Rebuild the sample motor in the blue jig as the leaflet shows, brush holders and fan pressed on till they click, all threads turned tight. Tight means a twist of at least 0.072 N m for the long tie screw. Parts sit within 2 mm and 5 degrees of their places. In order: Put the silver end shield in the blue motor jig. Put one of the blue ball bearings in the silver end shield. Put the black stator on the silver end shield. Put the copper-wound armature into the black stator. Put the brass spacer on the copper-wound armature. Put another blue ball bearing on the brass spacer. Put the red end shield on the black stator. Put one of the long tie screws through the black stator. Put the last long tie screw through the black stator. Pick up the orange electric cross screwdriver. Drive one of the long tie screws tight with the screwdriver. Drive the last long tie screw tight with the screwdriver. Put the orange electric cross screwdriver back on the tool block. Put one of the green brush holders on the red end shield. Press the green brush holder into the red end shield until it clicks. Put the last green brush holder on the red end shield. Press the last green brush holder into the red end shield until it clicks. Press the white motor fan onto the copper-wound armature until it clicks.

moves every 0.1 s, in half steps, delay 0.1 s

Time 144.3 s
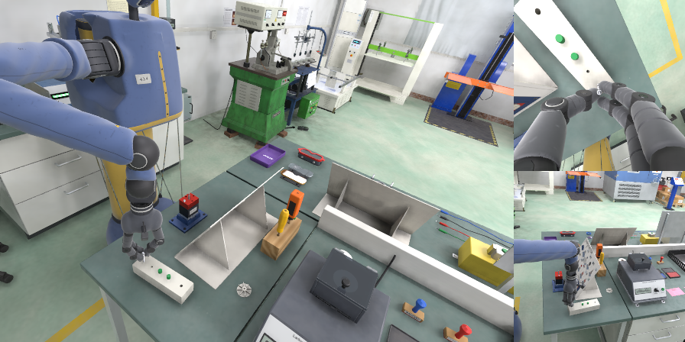C534 R437687388496600493406494465000t500490676i515508678m485506677e340561391

Ri500494498
hold
hold
R499478502t500505498m500498499
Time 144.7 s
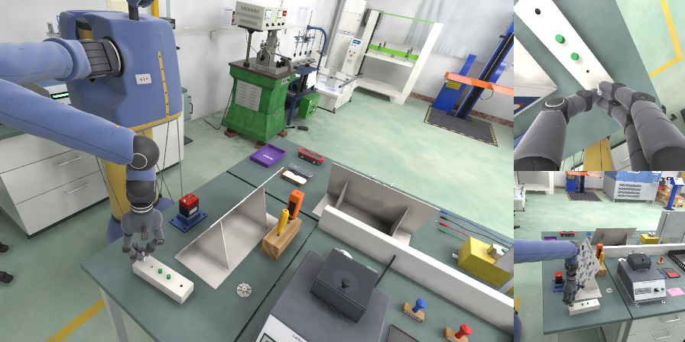C534 R437687388496600493406494465000t500491675i515507678m485505677e340561391

R499456502
R499444502e486478504
R500446506501502498500e490478505
R505446516500508500500
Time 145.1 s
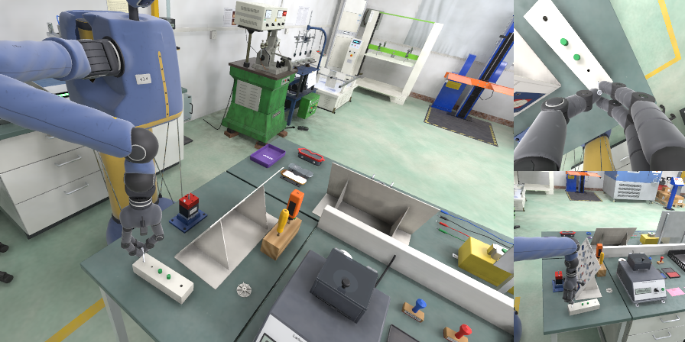C534 R437679388497600493406494465000t500491675i515507678m485505676e338556392

R513446531500514500500
R527444555500520500500
R535444574501526503500e542464507
R543444591501530503500e562440515
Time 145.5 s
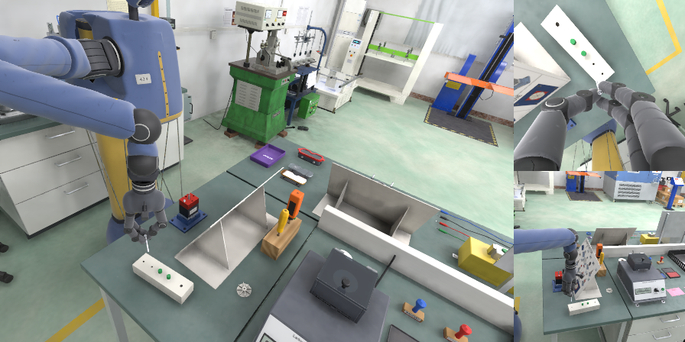C534 R441668396497600493403495476000t500491675i515507678m485505676e342551394

R544448600499532502500e566442517
R547452605500532500500e566456517
R547458605502532501500e571450522
R549462605502532501500e577444528
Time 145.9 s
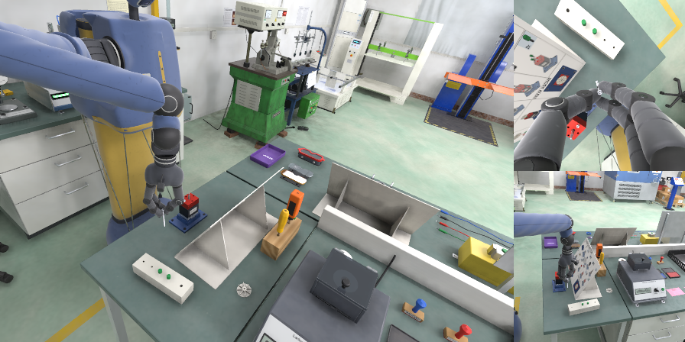C534 R449659414495600494400495496000t500491675i515507678m485505676e353541397

R551462606501532503500e580454527
R550468608501532503500e578470525
R549472605502532501500e576482524
R546484600502530501500e573494521
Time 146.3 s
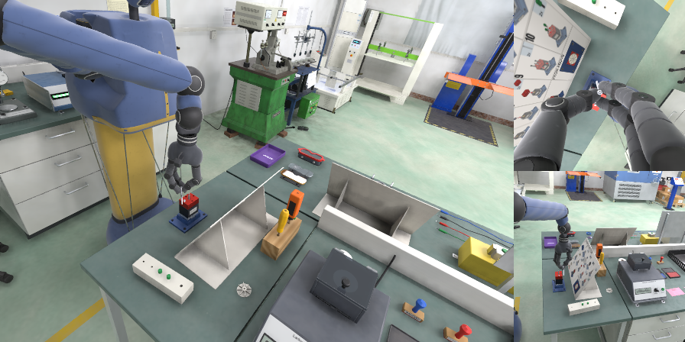C534 R459652436493600495402494520000t500491675i515507678m485505676e370531403

R541500590502526501500e573486527
R524532556502516501500e555486524
R510550522e531504508
R499540504e509522492
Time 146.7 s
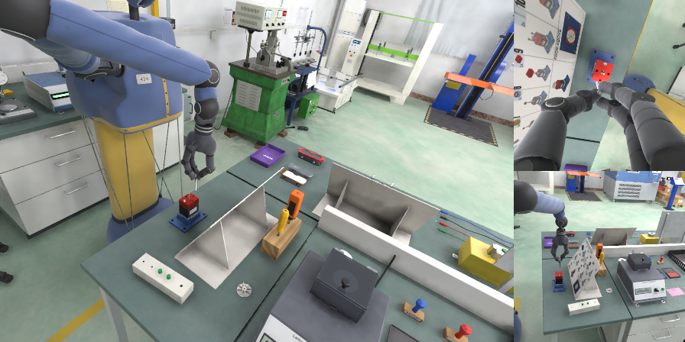C534 R468655453492600497407493537000t500491675i515507678m485505676e387527409

hold
hold
hold
R501498504
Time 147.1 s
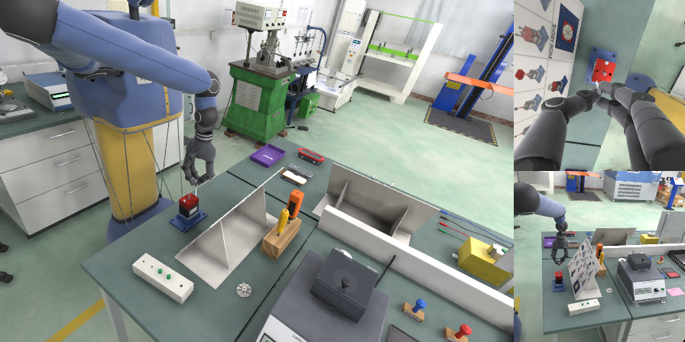C534 R467658453492600498407493537000t500491675i515507678m485505676e387528408

R498500506499500502500
R496502507498500506500
R493504508498500508500
R493504510498500508500
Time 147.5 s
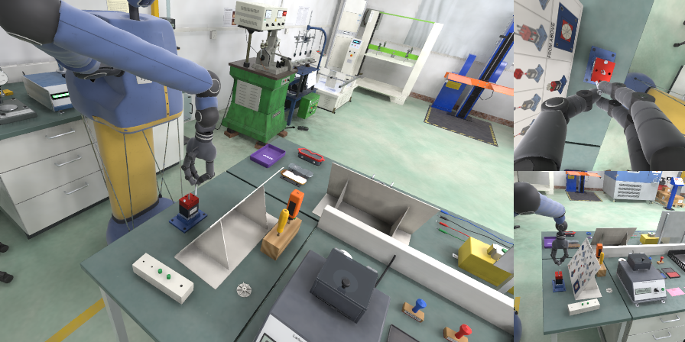C534 R467659454491600497407492537000t500491675i515507678m485505676e388528409

R493504510
hold
R499500502
R499500502
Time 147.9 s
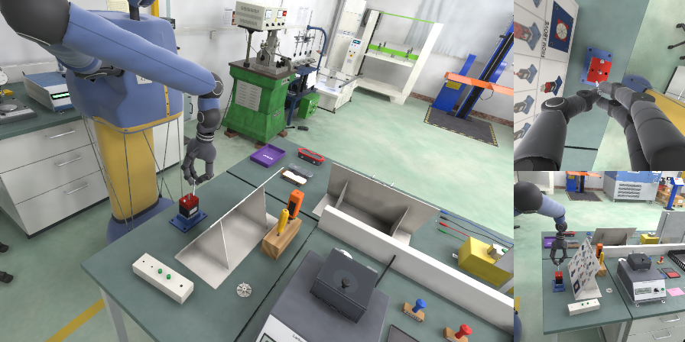C534 R466660455487599496408489537000t500491675i515507678m485505676e391528410

R499502502
R499502504
hold
R501500504
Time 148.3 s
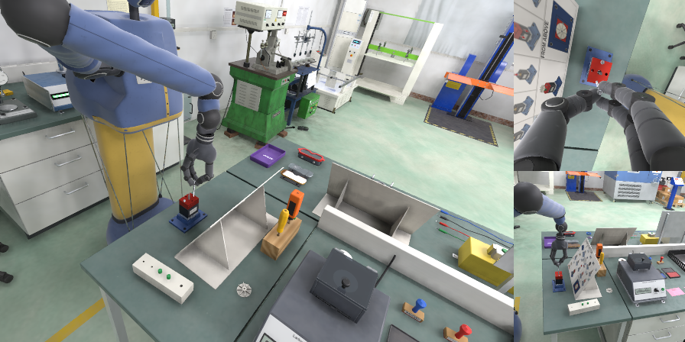C534 R466661454487599496408489537000t500491675i515507678m485505676e391529410

R501502503
R499504502
R499506502
R499506504
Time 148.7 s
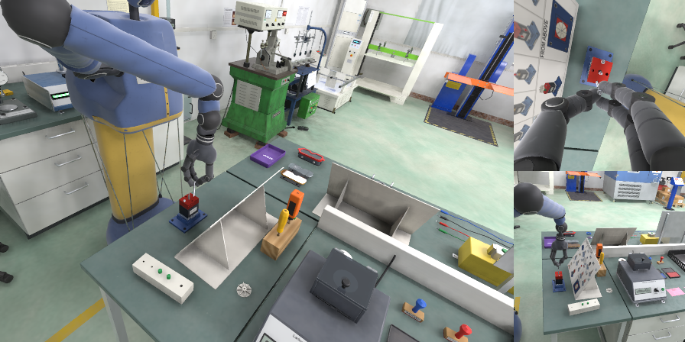C534 R466662454487599496408489537000t500491675i515507678m485505676e392530410

R499508504
R499508504
R499510504
R499510502i500493497
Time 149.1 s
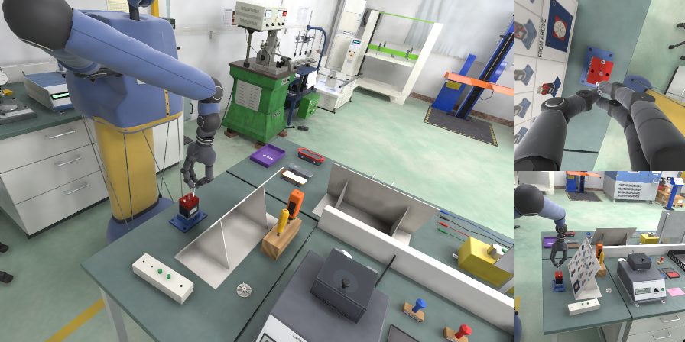C534 R466664455487599496408489537000t500491675i515507678m485505676e393531409

R499510502
R499508504
R499508504
R499508504
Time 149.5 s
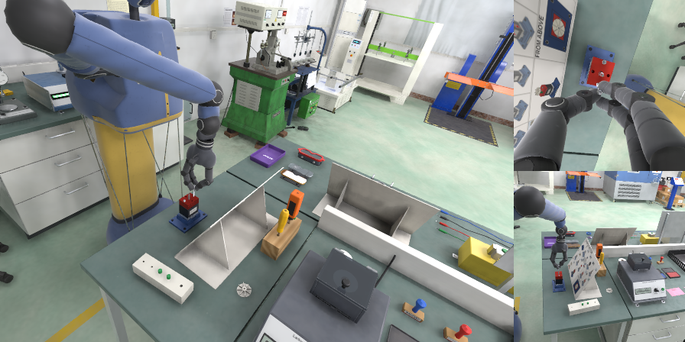C534 R466667455487599496408489537000t500491675i515507678m485505676e393533409

R501508503
R501508503
R499508504
R499508504e504506499
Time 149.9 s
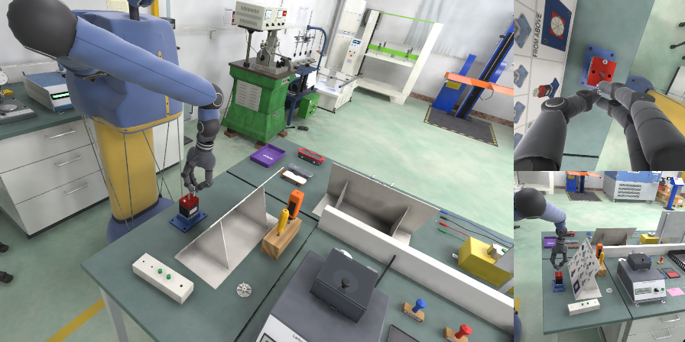C534 R466669455487599496408489537000t500491675i515507678m485505676e394534408

R499510504e504506499
R499508502
R499508504
R499508502
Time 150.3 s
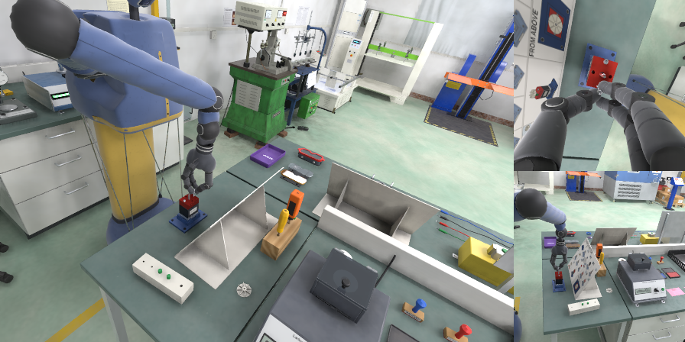C534 R466671455487599496408489537000t500491675i515507678m485505676e395535409

R499506504
hold
hold
hold
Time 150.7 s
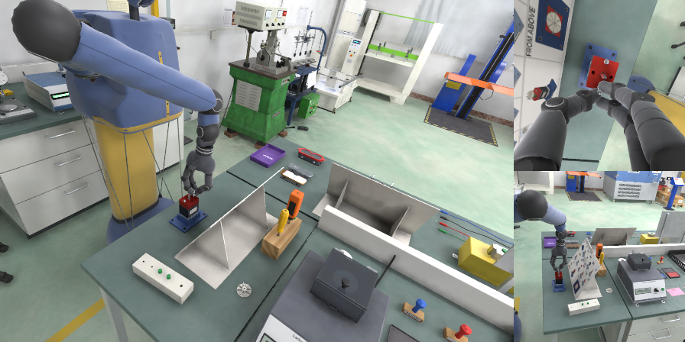C534 R466673455487599496408489537000t500491675i515507678m485505676e395536408

Rt500502499i500497499m500499500
R499496502t500499500i500501500m500501500
Rt500498500i500502500m500502500
Rt500497500i500503500m500503500
Rt500496500i500504500m500504500
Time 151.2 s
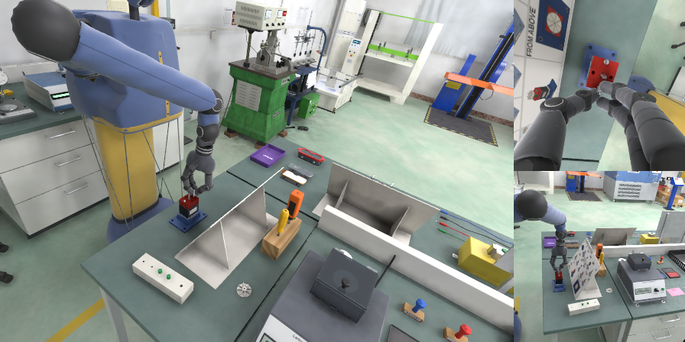C534 R466673455487599496408489537000t500489676i515510678m485506677e395536408

Rt500494501i500507500m500508501
Rm500508501
Rt500496500
Rt500498500
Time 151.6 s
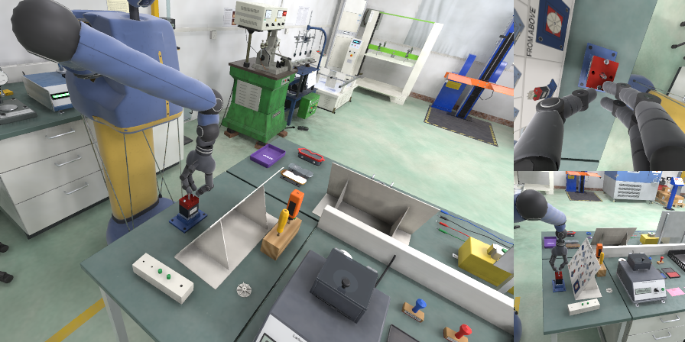C534 R466673455487599496408489537010t500483676i515516678m485514677e395536408

Rm500502500
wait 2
R501478503t500491500i500509500m500509500
R503454503t500483500i500517500m500517500
R512426502499502497500t500479500i500521500m500521500
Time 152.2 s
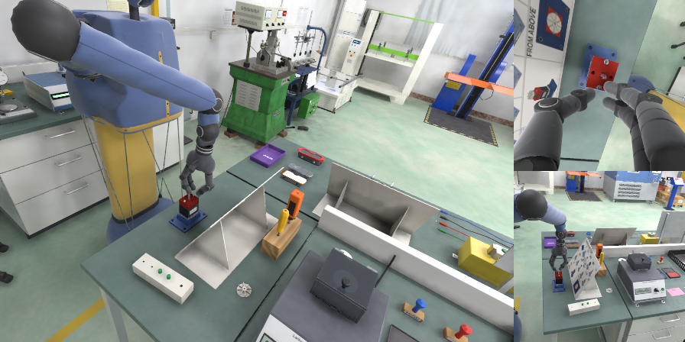C534 R466670454487599496408490537020t500478676i515520678m485520678e394534409

R525408500498506493500e475452513
R549400497499508491500e486450519
R573404494499506491500e505456525
R595416492497506489500e523468526
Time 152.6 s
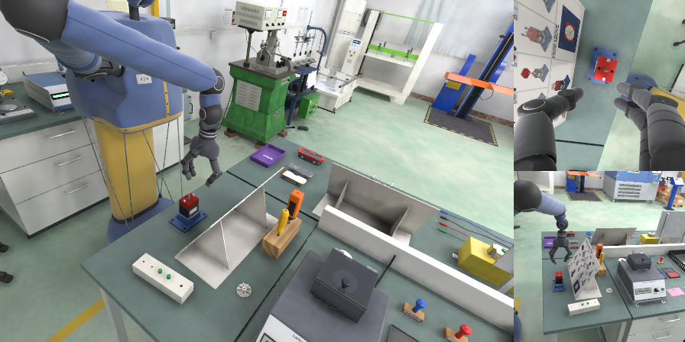C534 R472654454492600496409494540055t500460676i515538678m485538678e391525411

R604430491497506489500e535476528
R610438489497508489500e545482531
R610446489497508489500e551488533
R615452488497506489500e555494532
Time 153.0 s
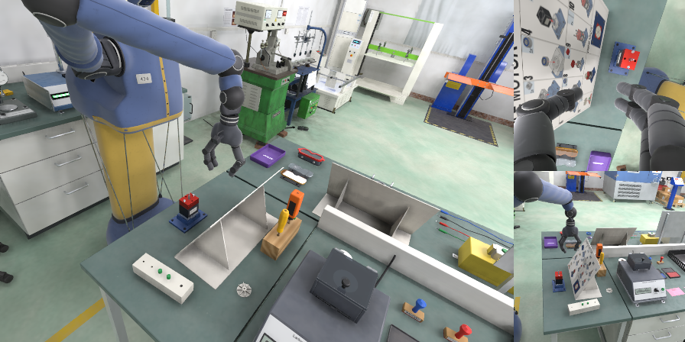C534 R496637451499600495411502545057t500460676i515539678m485539678e400518420

R617458488498506487500e559498533
R619466489498506487500e561504534
R621470488498508487500e566510535
R623476488498508487500e570516537
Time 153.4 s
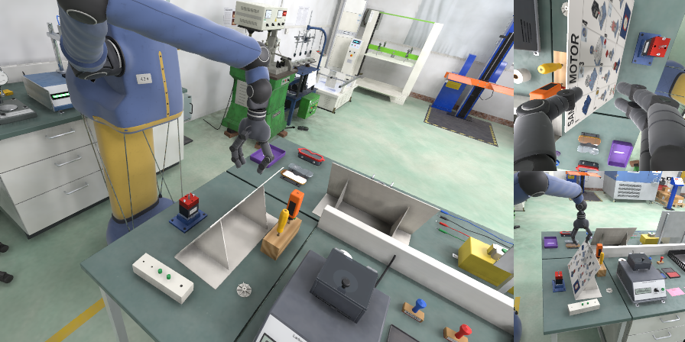C534 R521629448506600494413508549057t500460676i515539678m485539678e414518428

R623482488498506487500e572522539
R623490488496506486500e573530540
R617500488496506486500e572534539
R597516493498506487500e560538529
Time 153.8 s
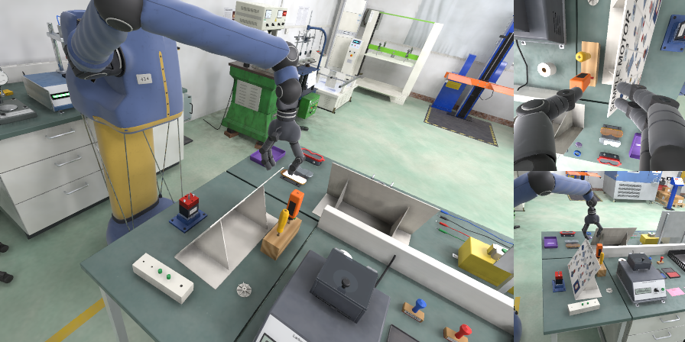C534 R547626445514599493417515554057t500459676i515539678m485539678e429522437

R571528495499504489500
R537522497
R511508499497502495500
R497498501
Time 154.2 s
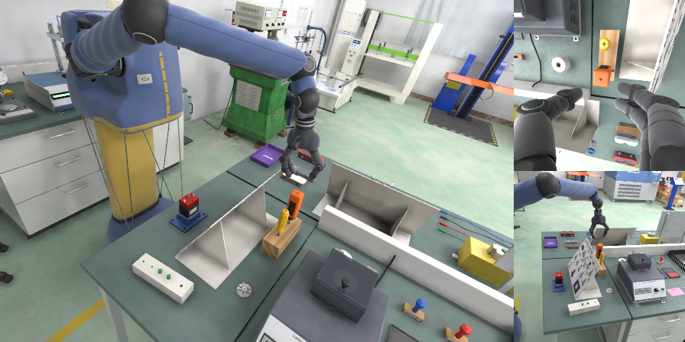C534 R560630443518598493419519556057t500459676i515539678m485539678e435526440

hold
hold
hold
R501502504
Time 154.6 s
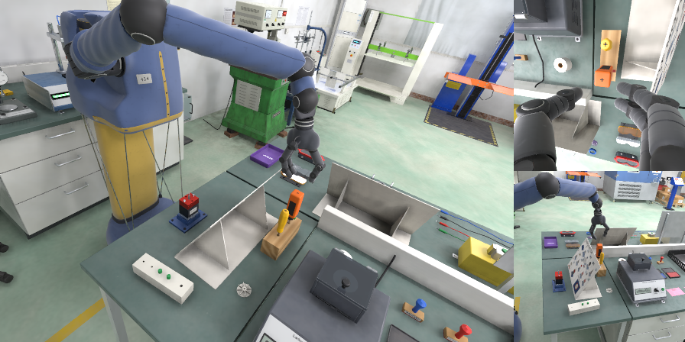C534 R560630443519598492420521556057t500459676i515539678m485539678e435526440

hold
hold
R499498504
hold
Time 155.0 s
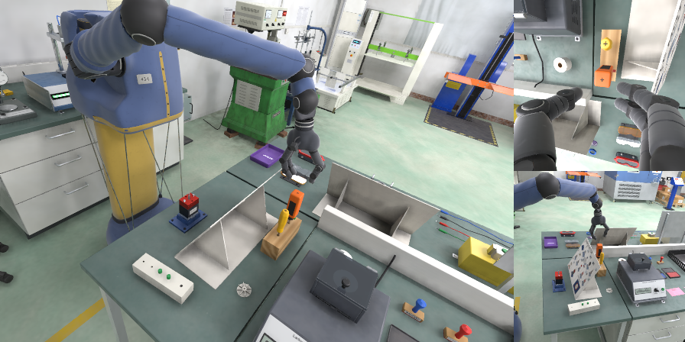C534 R560631443519598492420521556057t500459676i515539678m485539678e435527439

hold
R503516497503500509500
R507538492507500517500
R512560489509502526500
R509570490508502528500
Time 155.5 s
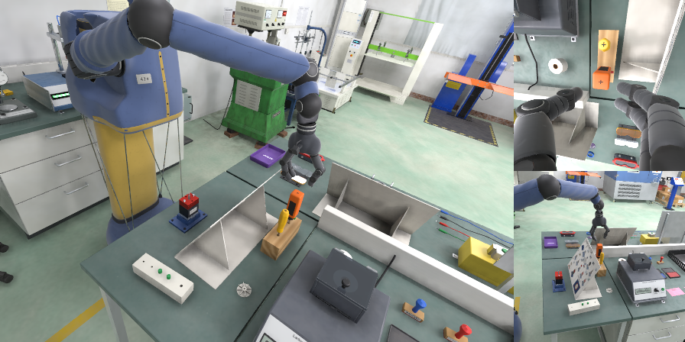C534 R561636442511599496418512557057t500459676i515539678m485539678e444533446

R506582500505502518500
R499588502
R494578500
R494560500
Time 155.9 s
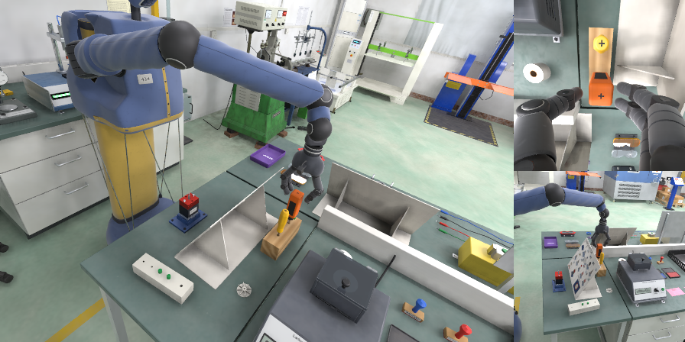C534 R562652441500600499418500558057t500459676i515539678m485539678e452543450

R499532504
R500510506500500500500
hold
hold
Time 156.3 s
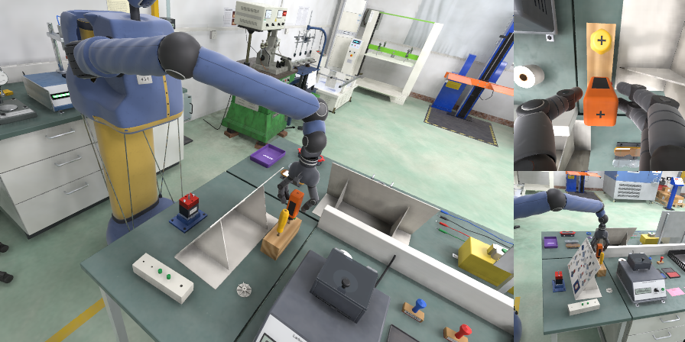C534 R561661441500600499418501558057t500459676i515539678m485539678e453548449

hold
hold
R499496502
R497494501
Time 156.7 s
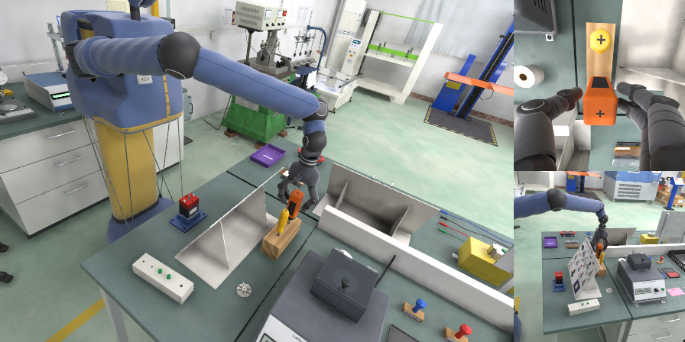C534 R561661441500600499418501558057t500459676i515539678m485539678e453548449

hold
hold
hold
R499496504501498498500t500503500i500496500m500497500
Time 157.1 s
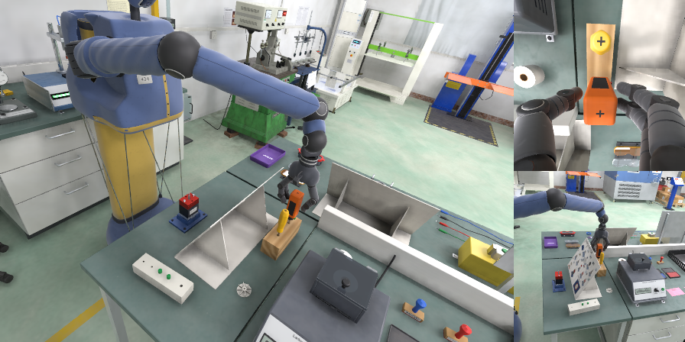C534 R561660440500600499418501558057t500459676i515539678m485539678e453547448

R497496503499496497500t500505500i500495500m500496500
R497496501499496497500i500495500
R499496504t500505500i500495500m500496500
Rt500505500i500495500m500496500
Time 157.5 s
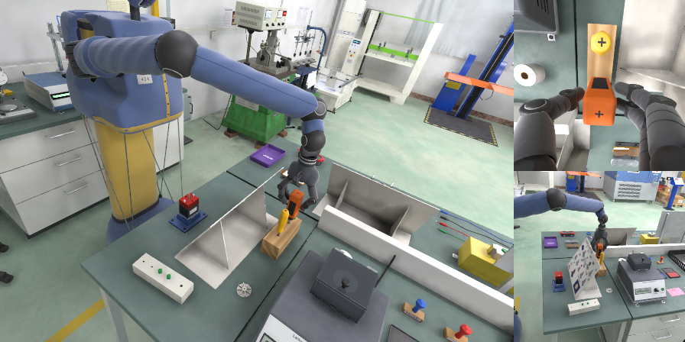C534 R561660440502600499417502556048t500464676i515534678m485535678e451547447

Rt500505500i500495500m500496500
Rt500505500i500495500m500496500
Rt500499500i500499500m500496501
Rt500499500m500496501
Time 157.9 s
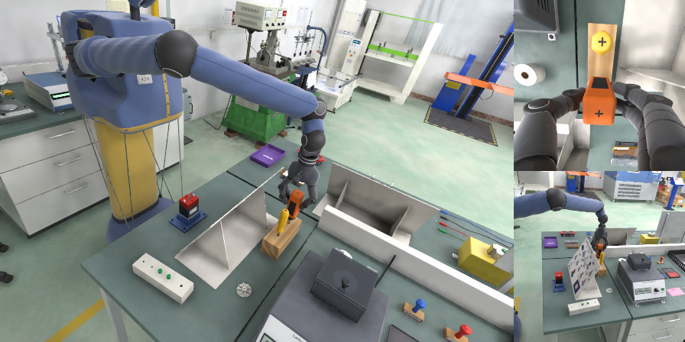C534 R561660440502600499417502556040t500468677i515530678m485531678e451547447

Rt500506499i500495499m500498500
Rt500519494i500487496m500491496
Rt500528490i500479494m500483494
R499498504t500529488i500477492m500479493
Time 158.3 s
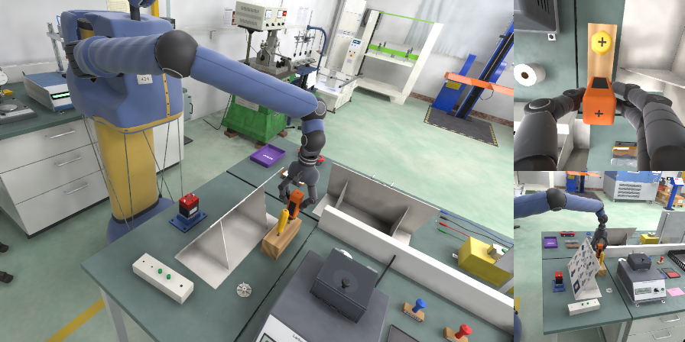C534 R561660440502600499417502556036t500471676i515529678m485529678e451547447

Ri500476492
Rt500528489m500478493
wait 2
R501474504
R501448504e505476518
R499424504500500500500
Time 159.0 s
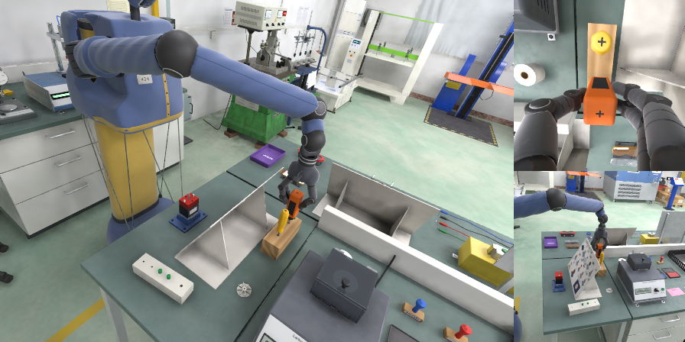C534 R561658441502600499417502556036t500471676i515529678m485529678e451544448

R499412504
R497408501
R499406502500498500500
R495394503499484502500
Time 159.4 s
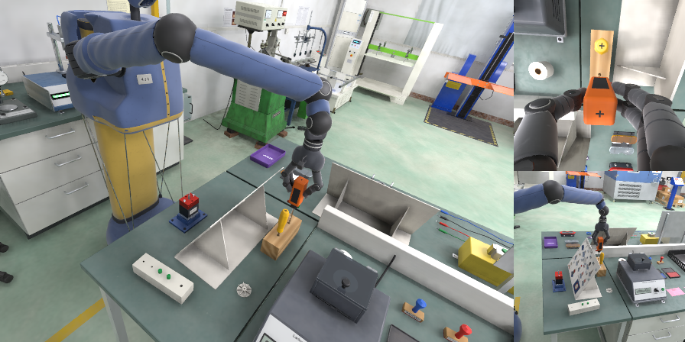C534 R561643441502600499417502556036t500471676i515529678m485529678e450536451

R492378504499470502500
R482368505500462500500
R470370507500460500500
R454378507499460502500
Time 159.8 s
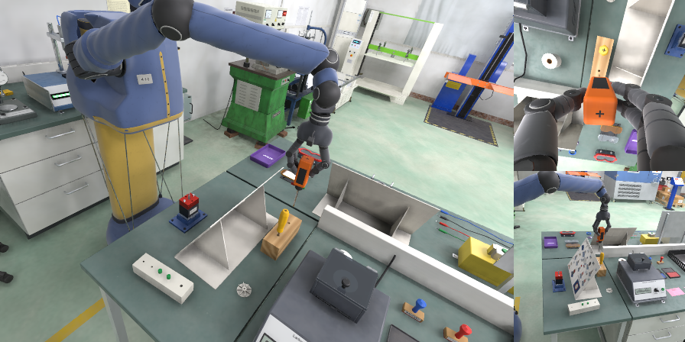C534 R560619441502600499408502540036t500471676i515529678m485529678e446522457

R440388511499460502500e456420520
R419404512501460503500e431418499
R402418513501460503500
R386442515501460503500
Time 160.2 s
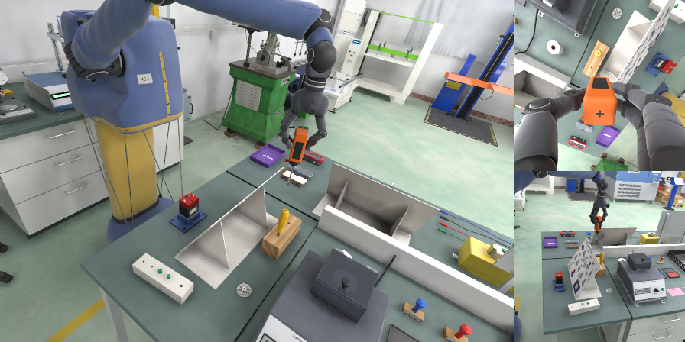C534 R547596442501600499401502512036t500471676i515529678m485529678e433504458

R379466519501460503500
R374490519501460503500
R374506519501460503500
R377522518501460503500
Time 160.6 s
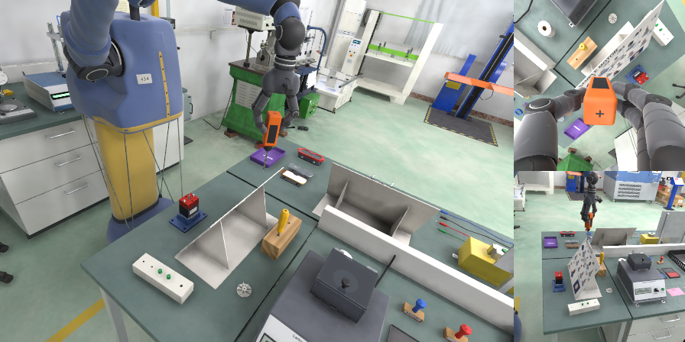C534 R519589445501600499402501478036t500471676i515529678m485529678e403490445

R379532519501460503500e403492449
R381542519501460503500e408498452
R385550519501460503500e414508452
R390560518501460503500e421520450
